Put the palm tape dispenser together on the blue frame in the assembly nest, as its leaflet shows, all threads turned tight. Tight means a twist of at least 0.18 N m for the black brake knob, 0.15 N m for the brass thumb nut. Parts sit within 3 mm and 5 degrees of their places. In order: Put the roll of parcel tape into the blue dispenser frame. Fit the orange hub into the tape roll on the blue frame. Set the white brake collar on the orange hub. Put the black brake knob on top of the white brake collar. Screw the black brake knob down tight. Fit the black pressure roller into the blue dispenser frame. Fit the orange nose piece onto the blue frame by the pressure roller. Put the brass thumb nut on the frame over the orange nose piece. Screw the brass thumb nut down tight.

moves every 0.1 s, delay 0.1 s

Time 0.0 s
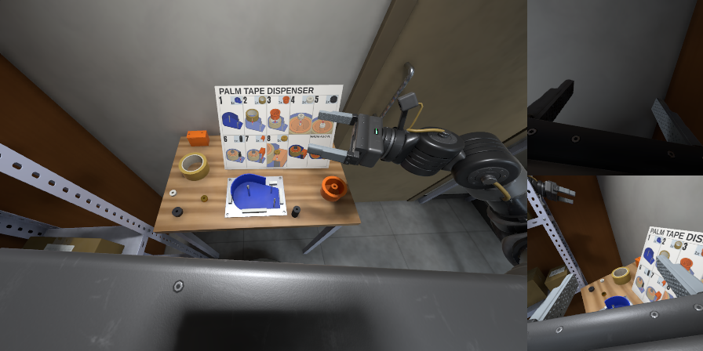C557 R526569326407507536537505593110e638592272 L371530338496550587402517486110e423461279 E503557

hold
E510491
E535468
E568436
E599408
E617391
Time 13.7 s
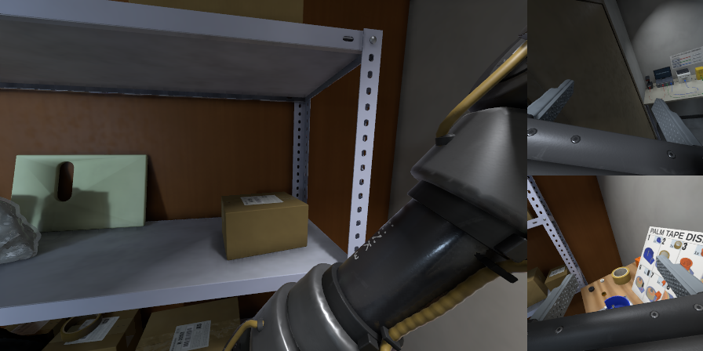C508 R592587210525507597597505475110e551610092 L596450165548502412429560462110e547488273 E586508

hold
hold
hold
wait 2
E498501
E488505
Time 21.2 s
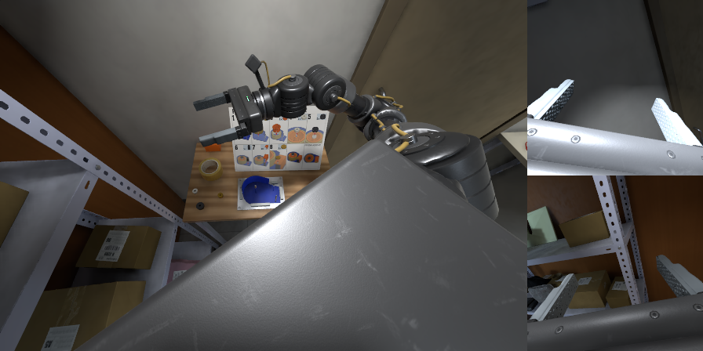C560 R462568325405507470471505595110e585592352 L499432353547502588570560461110e434469255 E464560

R502500501 L503500501
L503500500
hold
hold
R499500500
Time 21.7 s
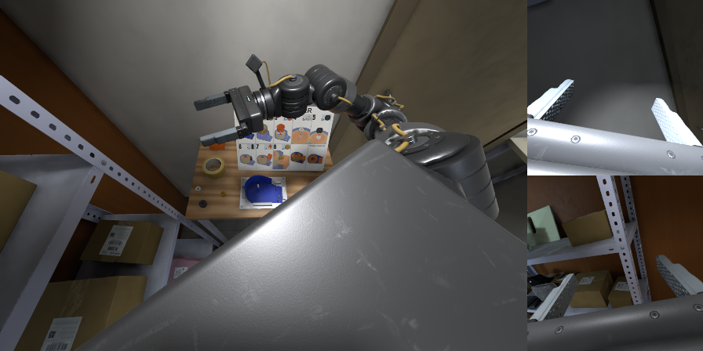C560 R463568325405507470471505595110e584591352 L499432353547502588570560461110e433469253 E464560

hold
hold
hold
hold
R497511503500501497460
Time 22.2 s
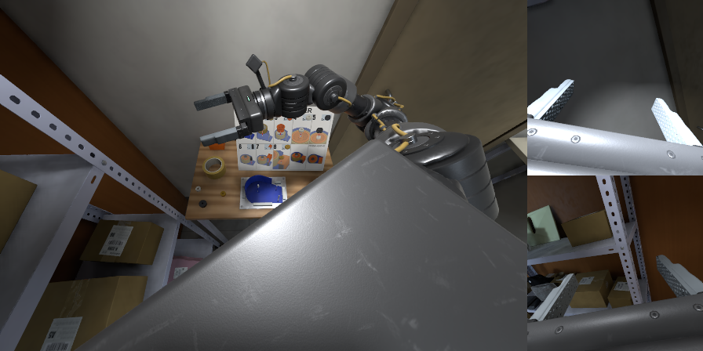C560 R463568325405507470471505595110e584591352 L499432353547502588570560461110e434469253 E464560

R492524508500502494460
R487539512500503490460
R484549516500504487460
R484554518500506484460
R484555519500507482468
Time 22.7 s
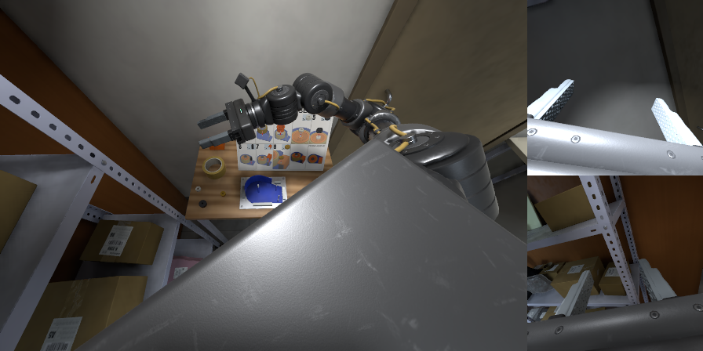C560 R457588332406524476478510597050e579595352 L499432353547502588570560461110e434469253 E464560

R484556519501509480500
R484557520501510479500
R485555520502511480500
R486555519502512480500
R486555519502513481500
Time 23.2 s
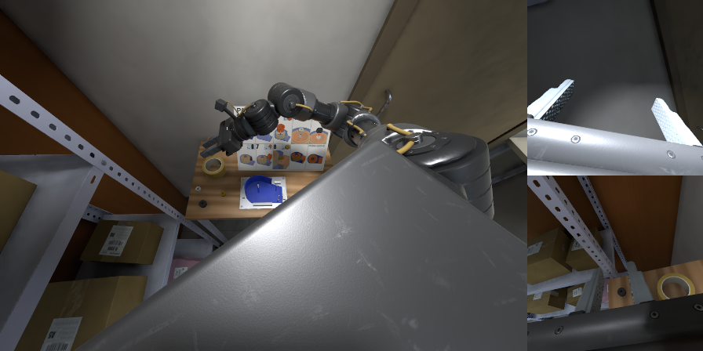C560 R449617342417556492499513599032e564598355 L499432353547502588570560462110e434469253 E464560

R487555519503513482500
R487555519504513483500
R487553519504513485500
R488553517504512487500
R490549515503510489500
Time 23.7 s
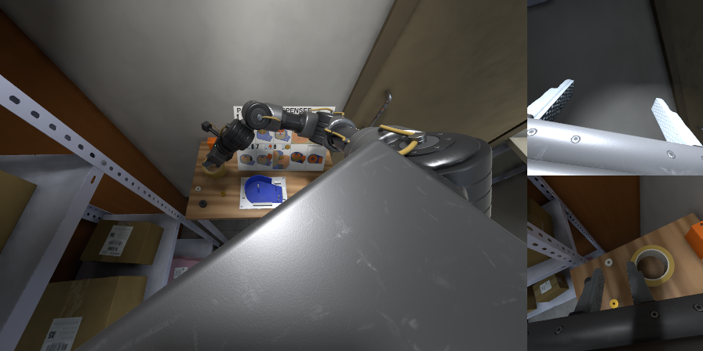C560 R443643351435575510522506597032e550603354 L499432353547502588570560461110e434469253 E464560

R493541511503508492500
R495529507502506495500
R498519504
R499512502
R500506500
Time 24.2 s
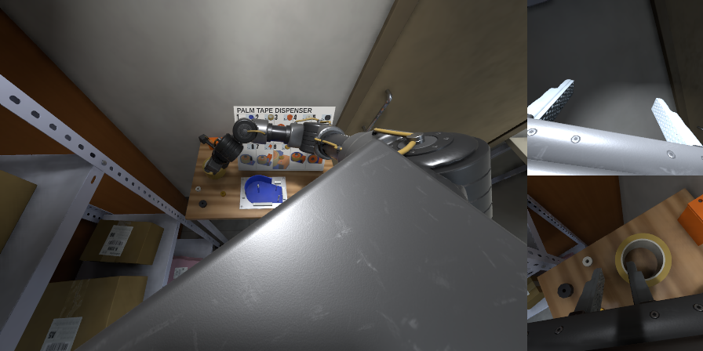C560 R440660355445581519532500595032e542608349 L499432353547502588570560461110e434469253 E464560

hold
hold
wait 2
R498510502
R497522504
R495529504
